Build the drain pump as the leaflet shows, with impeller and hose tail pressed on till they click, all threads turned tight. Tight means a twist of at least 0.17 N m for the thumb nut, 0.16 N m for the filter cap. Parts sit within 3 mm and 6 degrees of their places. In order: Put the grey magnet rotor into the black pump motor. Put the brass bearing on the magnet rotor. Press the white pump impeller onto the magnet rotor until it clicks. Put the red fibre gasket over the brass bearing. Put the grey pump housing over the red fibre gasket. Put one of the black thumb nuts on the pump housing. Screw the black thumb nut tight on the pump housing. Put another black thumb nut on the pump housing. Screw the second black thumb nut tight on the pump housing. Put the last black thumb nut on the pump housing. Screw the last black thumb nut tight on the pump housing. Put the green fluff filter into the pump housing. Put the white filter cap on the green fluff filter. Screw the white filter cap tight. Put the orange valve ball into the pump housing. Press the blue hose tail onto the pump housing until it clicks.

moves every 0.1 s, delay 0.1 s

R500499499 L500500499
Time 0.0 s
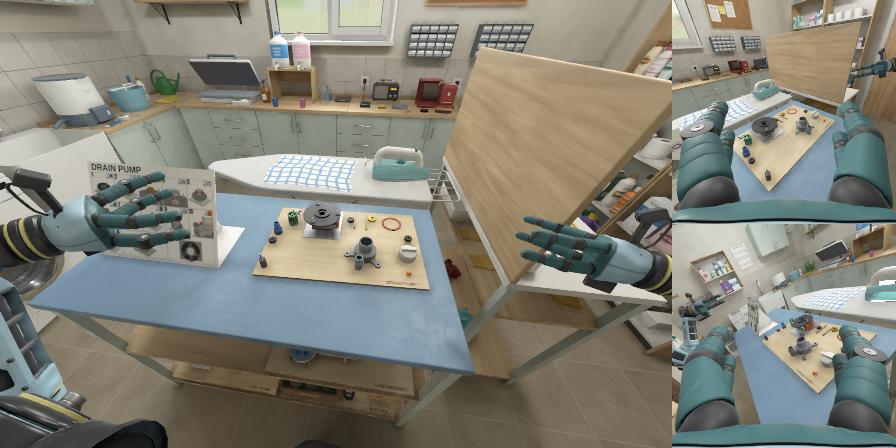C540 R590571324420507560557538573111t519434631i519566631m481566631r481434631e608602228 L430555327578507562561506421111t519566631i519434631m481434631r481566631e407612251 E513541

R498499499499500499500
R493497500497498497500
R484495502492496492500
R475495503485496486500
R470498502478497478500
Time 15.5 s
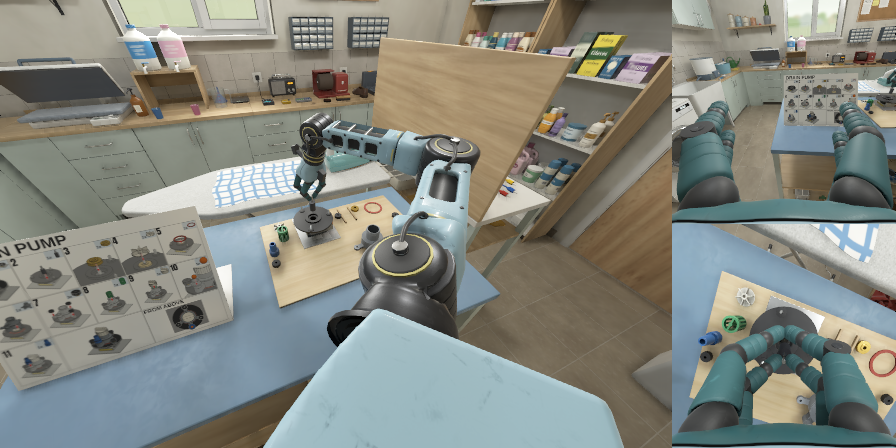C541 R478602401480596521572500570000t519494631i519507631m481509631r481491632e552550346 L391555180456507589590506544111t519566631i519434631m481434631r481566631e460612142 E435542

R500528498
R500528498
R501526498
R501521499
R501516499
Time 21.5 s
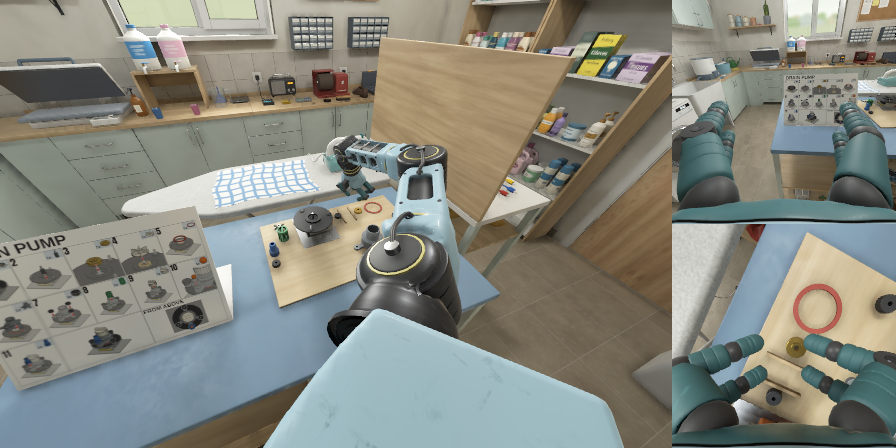C541 R522626430521595523574500432034t519475610i519526610m481526610r481475610e543556350 L391554180456507589590506544111t519566631i519434631m481434631r481566631e460611142 E435542

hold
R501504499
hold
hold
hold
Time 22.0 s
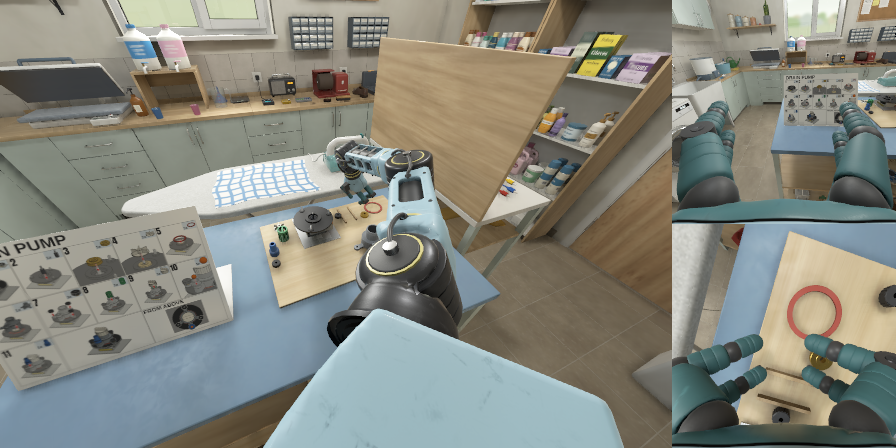C541 R524630431525595521565500424035t519474610i519526610m481526610r481474610e539559351 L391554180456507589590506544111t519566631i519434631m481434631r481566631e460611142 E435542

R502499497500494500500
R503499494500487500500
R506499491500478501500
R508499489500472501500
R509499487500467501500
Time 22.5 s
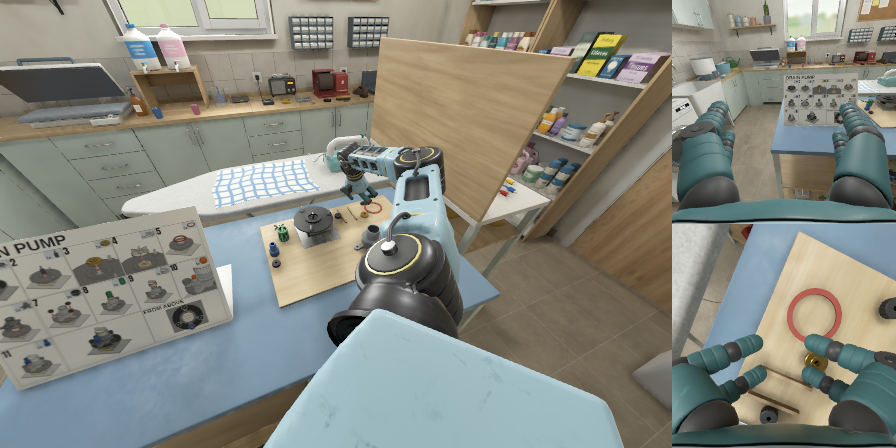C541 R525630430521595525577500436035t519474610i519526610m481526610r481474610e543557350 L391554180456507589590506544111t519566631i519434631m481434631r481566631e460611142 E435542

R509498487500464501500
R509499486500464500500e529485485
R508499488500466500500
R507499489500472501500
R506499492499479501500
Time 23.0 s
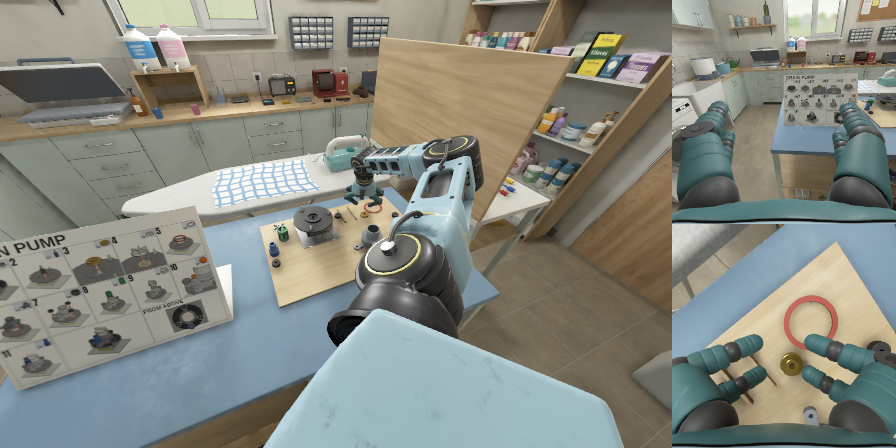C541 R528630425507594532598500479035t519474610i519526610m481526610r481474610e555550344 L390554180456507589590506544111t519566631i519434631m481434631r481566631e459611142 E435542

R504499495500487501500
hold
R501499498
hold
hold
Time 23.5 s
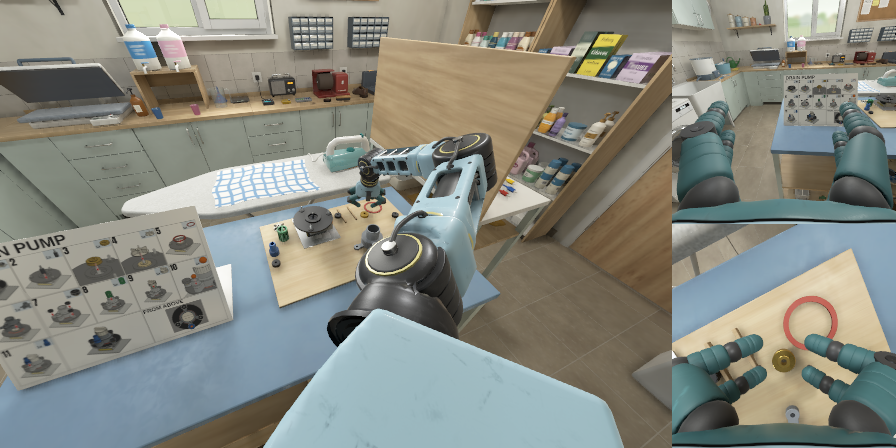C541 R529630424501595533600501494035t519474610i519526610m481526610r481474610e558548342 L391554180456507589590506544111t519566631i519434631m481434631r481566631e459611142 E435542

hold
R500510498499499499500t500504499i500496499m500496499r500503499
R499521498
R499525498r500503499
R499522499r500500499
R500513499t500503499i500495498m500495498r500503498
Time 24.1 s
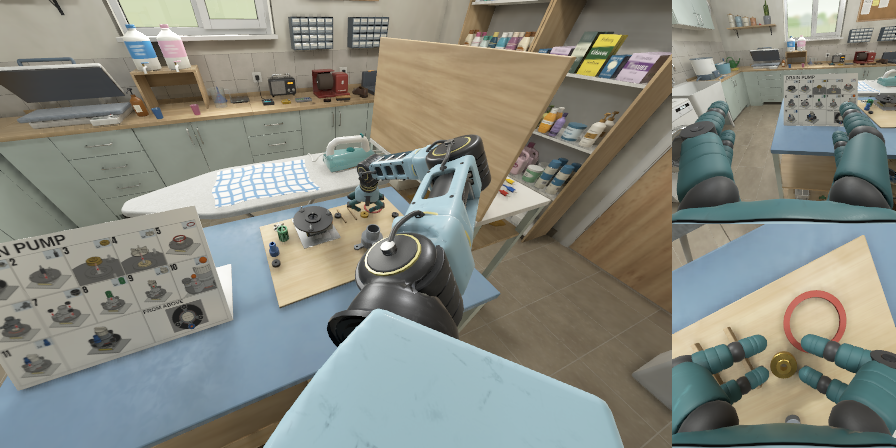C541 R528636423502595532600500495028t519478609i519522609m481522609r481477609e556549343 L391554180456507589590506544111t519566631i519434631m481434631r481566631e459611142 E435542

R501506498t500501500i500499500m500499500r500501500
R501501498500500500500r500502500
hold
R500499499
hold
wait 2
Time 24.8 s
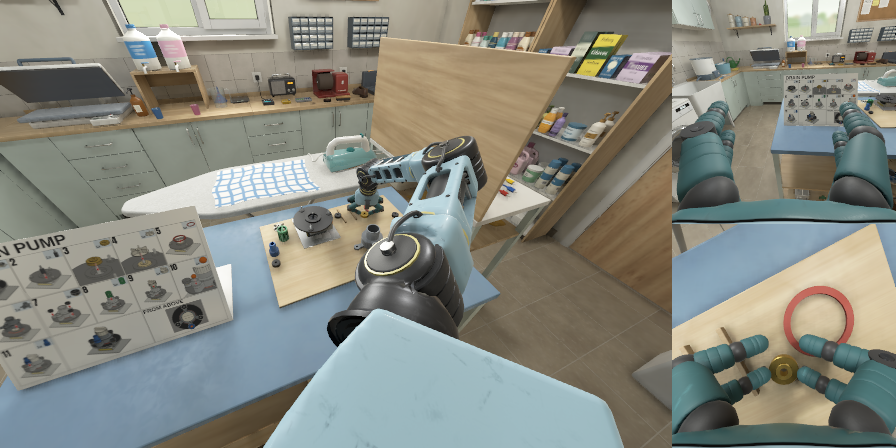C541 R528638423502595531600500495026t519479609i519521609m481521609r481479609e555550344 L391554180456507589590506544111t519566631i519434631m481434631r481566631e459611142 E435542

R500499500t500505500i500495500m500495500r500505500
R499500500
Ri500495500m500497500
Rt500503498i500495497m500494497r500505498
R500501500t500503498i500495497m500493497r500505497
Rt500503498i500495497m500492496r500507497
